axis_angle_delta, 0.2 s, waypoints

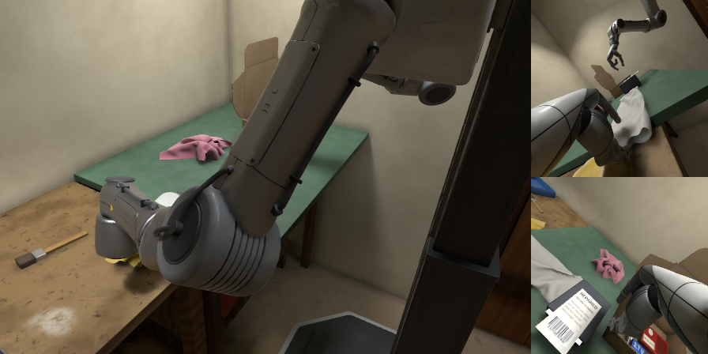R 434 -282 973, -1 0 -100, 99 16 -1, 17, tips 15 28 134, 17 74 136, 7 47 80, -11 43 71. L 456 180 816, 9 -52 -85, -13 84 -53, 29, tips 13 -19 134, 16 -82 135, 7 -47 80, -11 -43 71. Base. Camera -27 700 1350, 41 -77 -50, -88 -48 3

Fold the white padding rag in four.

right gripper: 1.7; thumb: 0.0 0.0 0.0; index: 0.0 0.0 0.0; middle: 0.0 0.0 0.0; ring: 0.0 0.0 0.0
left position: 0.1 0.1 0.3; rotation: 0.94 0.33 0.00 1.8; gripper: 3.0; thumb: 0.0 0.0 0.0; index: 0.0 0.0 0.1; middle: 0.0 0.0 0.0; ring: 0.0 0.0 -0.1
base: 0.0 0.0 0.0
